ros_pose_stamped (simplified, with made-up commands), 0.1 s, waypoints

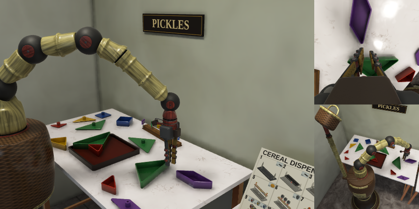R 424 -595 90, 0 2 -100, -100 -2 0, 20. Base. Camera -626 -1242 757, 79 53 -31, 56 -83 -1
pose: {position: {x: 0.4237, y: -0.5950, z: 0.0895}, orientation: {x: -0.714, y: 0.700, z: 0.006, w: 0.006}}
gripper: {position: 0.0200}
base: {forward: 0.0000, left: 0.0000, turn_left: 0.000}

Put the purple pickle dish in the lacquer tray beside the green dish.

pose: {position: {x: 0.4146, y: -0.6815, z: 0.0878}, orientation: {x: -0.630, y: 0.777, z: 0.001, w: 0.003}}
base: {forward: 0.0006, left: 0.0003, turn_left: 0.000}
